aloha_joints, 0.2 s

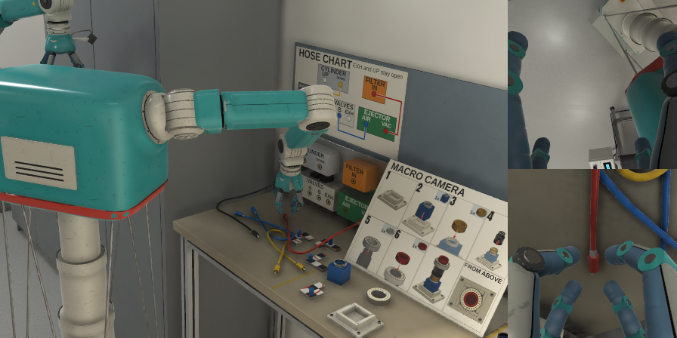R joints 66 78 -97 98 86 -44 -31, 440 -432 53, 15 7 -99, 39 91 12, 34, tips 0 -24 123, 24 0 123, 0 24 123, -23 0 123. L joints 99 62 -46 133 -50 102 11, 239 179 428, 0 0 -100, 0 -100 0, 126, tips 0 73 123, 73 0 123, 0 -73 123, -73 0 123. Torso joints 556. Camera -1181 -843 835, 88 28 -37, 32 -95 3
[1.733, 1.089, -0.796, 2.322, -0.874, 1.783, 0.196, 1.00, 0.000, 0.073, 0.123, 0.073, 0.000, 0.123, 0.000, -0.073, 0.123, -0.073, 0.000, 0.123, 1.147, 1.362, -1.700, 1.710, 1.506, -0.764, -0.541, 0.27, 0.000, -0.024, 0.123, 0.024, 0.000, 0.123, 0.000, 0.024, 0.123, -0.023, 0.000, 0.123, 0.556]

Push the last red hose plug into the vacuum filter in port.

[1.732, 1.089, -0.796, 2.322, -0.873, 1.783, 0.196, 1.00, 0.000, 0.073, 0.123, 0.073, 0.000, 0.123, 0.000, -0.073, 0.123, -0.073, 0.000, 0.123, 1.146, 1.356, -1.699, 1.705, 1.508, -0.764, -0.544, 0.27, 0.000, -0.024, 0.123, 0.024, 0.000, 0.123, 0.000, 0.024, 0.123, -0.024, 0.000, 0.123, 0.556]
